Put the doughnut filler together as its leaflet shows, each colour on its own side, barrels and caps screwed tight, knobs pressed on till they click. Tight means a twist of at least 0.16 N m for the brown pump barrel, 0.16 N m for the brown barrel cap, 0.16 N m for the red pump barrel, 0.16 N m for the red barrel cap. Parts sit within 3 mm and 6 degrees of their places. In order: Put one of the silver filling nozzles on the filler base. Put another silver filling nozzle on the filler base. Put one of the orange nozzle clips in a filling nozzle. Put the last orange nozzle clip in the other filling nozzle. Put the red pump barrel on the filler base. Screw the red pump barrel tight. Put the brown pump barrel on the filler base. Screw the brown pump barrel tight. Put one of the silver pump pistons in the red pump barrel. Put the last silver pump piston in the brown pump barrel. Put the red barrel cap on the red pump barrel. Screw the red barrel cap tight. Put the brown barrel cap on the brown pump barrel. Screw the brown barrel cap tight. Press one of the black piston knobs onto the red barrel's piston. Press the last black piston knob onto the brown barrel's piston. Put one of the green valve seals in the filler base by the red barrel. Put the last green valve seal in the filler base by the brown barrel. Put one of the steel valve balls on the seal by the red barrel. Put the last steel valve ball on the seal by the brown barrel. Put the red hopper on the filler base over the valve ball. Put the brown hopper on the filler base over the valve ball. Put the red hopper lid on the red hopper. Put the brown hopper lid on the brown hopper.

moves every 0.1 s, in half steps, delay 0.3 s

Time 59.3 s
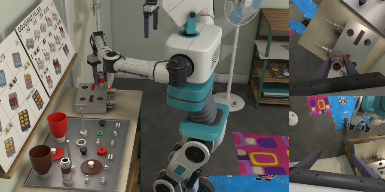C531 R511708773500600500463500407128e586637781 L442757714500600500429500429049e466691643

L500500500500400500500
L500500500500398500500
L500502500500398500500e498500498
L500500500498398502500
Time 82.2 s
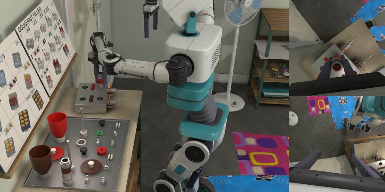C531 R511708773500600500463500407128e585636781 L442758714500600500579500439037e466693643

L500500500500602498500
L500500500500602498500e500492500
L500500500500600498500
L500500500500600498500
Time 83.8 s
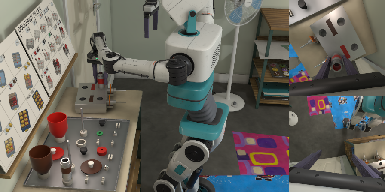C531 R511708773500600500463500407128e585636781 L442758714500600500405500533050e466691643

L502500500500402500500
L502500500500398500500e500500504
L500500500500398500500
L500500500500400500500
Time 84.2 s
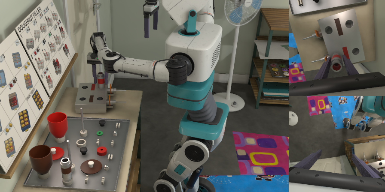C531 R511708773500600500463500407128e585635781 L442758714500600500400500490049e466692643

L500500500500400500500e500500502
L500500500500398500500
L500500500500398500500
L500500500500398500500
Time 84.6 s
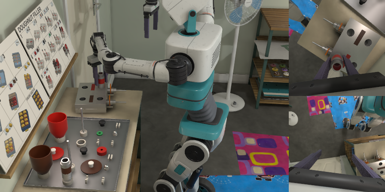C531 R511708773500600500463500407128e585636781 L442758714500600500429500429049e466692643

L500500500500398500500e500498500
L500500500500406500500
L498500500500444500500
L500500500500482500500
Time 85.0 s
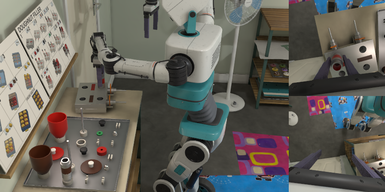C531 R511708773500600500463500407128e585636781 L442758714500600500500500400049e466693643

hold
L500500500500500500460
L500500500500500500460
L500500500500500500460
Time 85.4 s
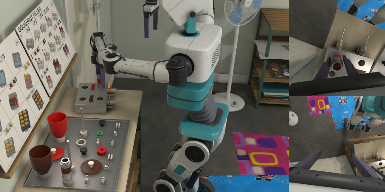C531 R511708773500600500463500407128e585636781 L442758714500600499544499410049e466692643

hold
hold
L500500500500500500490
L500500500500508500490
L500500500500542500490
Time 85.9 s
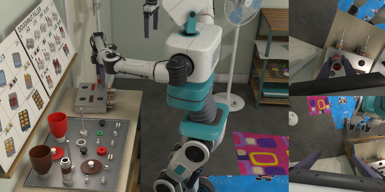C531 R511708773500600500463500407128e585636781 L442758714500600499544499410037e466692643

L500500500500580498500
L500500500500596498500
L500500500500590498500e500492500
L500500500500554498500
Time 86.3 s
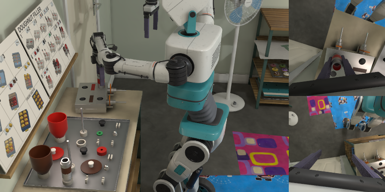C531 R511708773500600500463500407128e585636781 L442758714500600500531500405037e466692643

L500500500500518498500
hold
hold
L500500500500522498500
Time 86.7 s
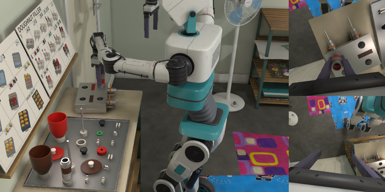C531 R511708773500600500463500407128e585636781 L442758714500600500472500404037e466691643

L500500500500542498500
L500500500500548498500
L500500500500550498500
L500500500500550498500
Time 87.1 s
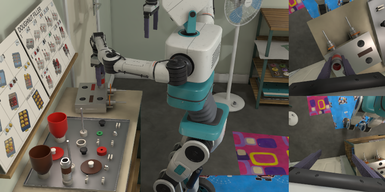C531 R511708773500600500463500407128e585636781 L442758714500600500464500407037e466692643

L500500500500548498500
L500500500500536500500
L500500500500494500500
hold
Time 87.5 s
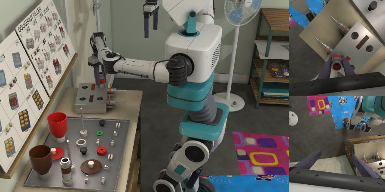C531 R511708773500600500463500407128e585636781 L442758714500600500430500428038e466692643

L500500500500494500490
L500500500500498500490
L500500500500498500490
L500500500500500500522
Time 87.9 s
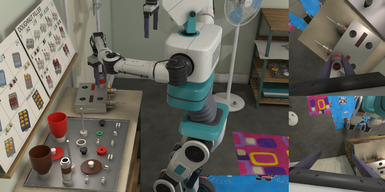C531 R511708773500600500463500407128e585636781 L442758714500600500430500429038e466692643

hold
hold
hold
hold
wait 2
